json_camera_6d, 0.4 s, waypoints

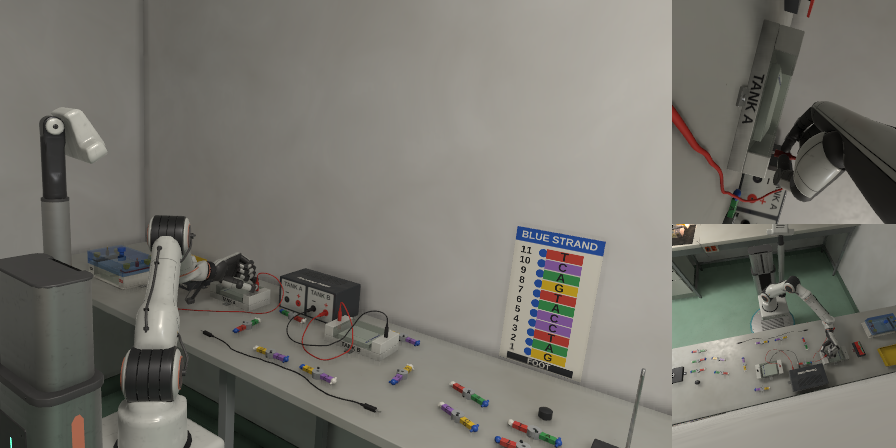R -280 227 1913, 90 40 16, -2 -33 94, 0, tips 24 53 154, 26 79 157, 9 64 89, -14 61 80, -31 59 72. Base. Camera 720, 7 -98 -21
{"arm": {"position": [-0.280, 0.227, 1.913], "rotation": [-0.428, 0.855, 0.293, -0.021, -0.334, 0.942], "gripper": 0.000, "thumb": [0.024, 0.053, 0.154], "index": [0.026, 0.079, 0.157], "middle": [0.009, 0.064, 0.089], "ring": [-0.014, 0.061, 0.080], "little": [-0.031, 0.059, 0.072]}, "base": [0.000, 0.000, 0.000]}

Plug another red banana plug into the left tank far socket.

{"arm": {"position": [-0.281, 0.238, 1.915], "rotation": [-0.429, 0.844, 0.323, -0.019, -0.366, 0.930], "gripper": 0.000, "thumb": [0.029, 0.083, 0.137], "index": [0.032, 0.051, 0.137], "middle": [0.009, 0.064, 0.089], "ring": [-0.015, 0.061, 0.079], "little": [-0.031, 0.059, 0.072]}, "base": [0.000, 0.000, 0.000]}
